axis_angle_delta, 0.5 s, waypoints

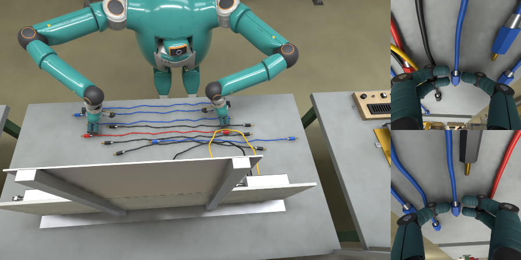R 430 -383 3, 2 -34 -94, 100 0 2, 19, tips 0 -18 129, 12 18 129, -12 17 130. L 426 226 4, 1 33 -94, -100 0 -1, 19, tips 0 18 129, 12 -19 130, -12 -17 131. Base. Camera 928 18 931, -43 6 -90, 7 100 3

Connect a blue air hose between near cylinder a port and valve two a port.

right position: -0.1 0.0 -0.1; rotation: -0.40 0.91 0.13 0.3; gripper: 1.1; thumb: 0.0 0.1 0.0; index: 0.0 -0.6 0.1; middle: 0.0 -0.4 -0.1
left position: -0.1 0.0 -0.2; rotation: 0.43 0.88 -0.19 0.5; gripper: 1.2; thumb: 0.0 0.0 0.0; index: 0.0 0.6 0.1; middle: 0.0 0.4 -0.1
base: 0.0 0.0 0.0
